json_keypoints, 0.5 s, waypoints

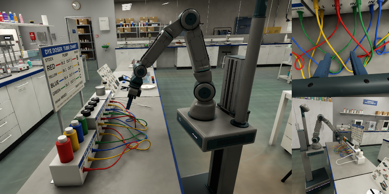R 487 -96 197, 34 -8 -94, -22 -98 0, 40. Base. Camera 581 835 599, -20 -91 -35, -97 22 -3
{"arm": {"points": [447.2, -87.1, 309.7, 494.0, -66.7, 196.9, 481.0, -125.8, 197.1]}, "base": [0.0, 0.0, 0.000]}

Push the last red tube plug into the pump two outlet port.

{"done": true}
